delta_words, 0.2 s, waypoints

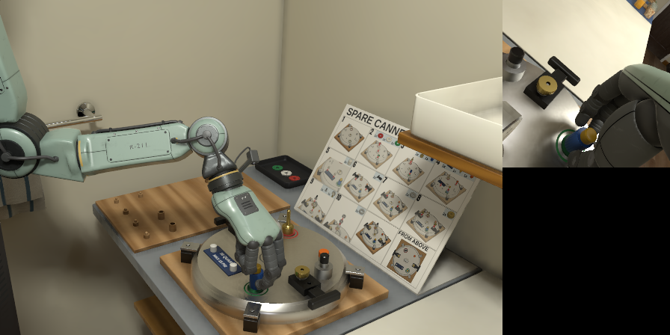R 24 602 869, -1 100 0, 63 1 -77, 32, tips 19 31 149, 31 82 150, 8 81 150, -13 50 76. Base. Camera 696, 1 41 91, 100 -3 0

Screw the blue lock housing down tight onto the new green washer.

R down 1 near 1 ccw 15 tipright 1 close 1t500500500i500500500m500500499r500500502 B500500500
